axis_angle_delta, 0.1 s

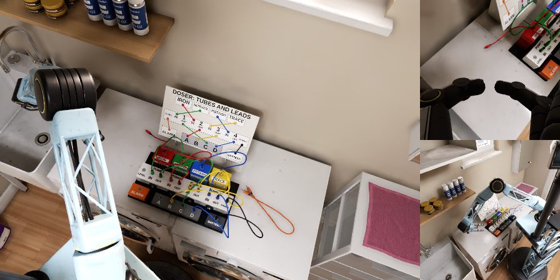R 440 626 261, 50 -30 -82, -51 -86 0, 15, tips 0 -20 158, 30 125 157, 0 18 160, -30 125 157. Base. Camera 169 -161 1401, 39 28 -88, 64 -76 5

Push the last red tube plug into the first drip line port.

position: 2.3 -1.0 -2.1; rotation: 0.10 0.28 -0.96 8.9; gripper: 1.5; thumb: 0.0 0.0 0.1; index: 0.0 0.0 0.0; middle: 0.0 0.0 0.0; ring: 0.0 -0.1 0.0
base: 0.0 0.0 0.0
